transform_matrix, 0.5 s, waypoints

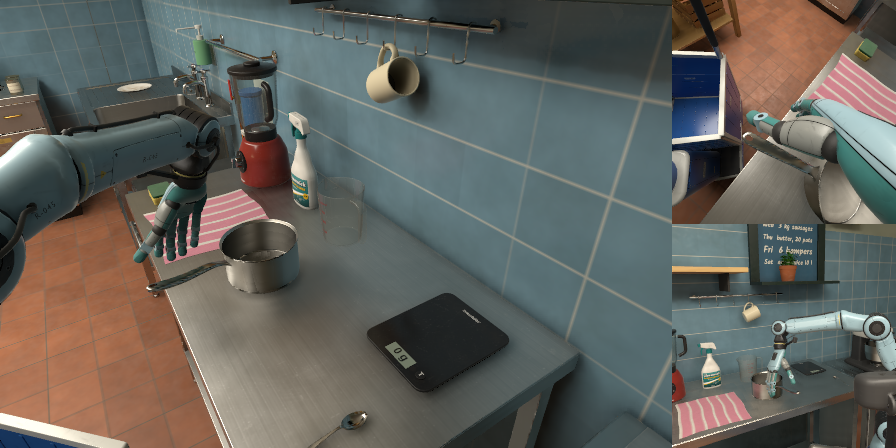R 208 474 125, 22 -40 -89, -78 48 -41, 67, tips 91 72 122, 30 156 129, 5 156 142, -18 147 136, -38 125 122. Camera 700 -144 623, -23 83 -51, 97 24 -4
matrix: -0.590 -0.777 0.218 0.208 -0.780 0.479 -0.403 0.474 0.209 -0.408 -0.889 0.125; gripper: 0.067; thumb: 0.091 0.072 0.122; index: 0.030 0.156 0.129; middle: 0.005 0.156 0.142; ring: -0.018 0.147 0.136; little: -0.038 0.125 0.122

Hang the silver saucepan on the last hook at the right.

matrix: -0.589 -0.778 0.219 0.208 -0.780 0.478 -0.404 0.474 0.210 -0.408 -0.888 0.125; gripper: 0.016; thumb: 0.075 0.118 0.091; index: 0.029 0.134 0.132; middle: 0.005 0.154 0.138; ring: -0.019 0.153 0.129; little: -0.046 0.138 0.109
